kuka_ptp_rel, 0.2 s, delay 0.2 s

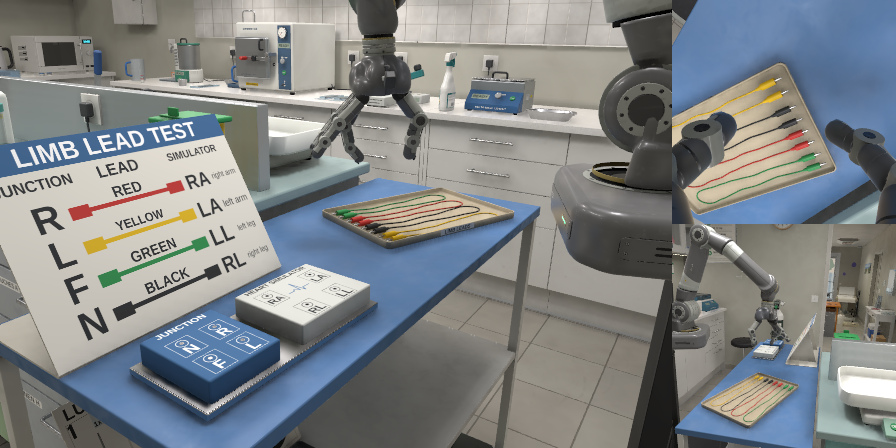R joints 22 12 -1 116 -20 64 -56, 460 -180 195, -7 -2 -100, 95 30 -7, 74, tips 0 -52 176, 30 125 157, 0 45 177, -30 125 157. Torso joints 790. Base. Camera 299 857 409, 22 -92 -33, -97 -24 1

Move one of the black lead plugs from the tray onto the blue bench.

PTP_REL {A1 0.42, A2 1.91, A3 -1.98, A4 0.49, A5 1.85, A6 -1.86, A7 7.76}
GRIP(71.4)
SET_thumb({thumb_x 0.0, thumb_y -1.6, thumb_z 0.0})
SET_index({index_x 0.0, index_y 0.2, index_z -1.0})
SET_middle({middle_x 0.0, middle_y -2.3, middle_z -0.4})
SET_ring({ring_x 0.0, ring_y 0.2, ring_z -1.0})
